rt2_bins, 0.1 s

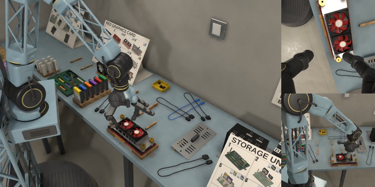R 456 -189 175, 4 0 -100, 98 17 4, 66, tips 0 -45 176, 30 124 158, 0 44 178, -30 121 160. Base. Camera 275 -1038 983, 23 76 -61, 96 -28 0

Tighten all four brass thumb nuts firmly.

0 128 139 137 128 129 142 108 128 125 128 128 128 128 128 131 128 128 127 129 128 128 128
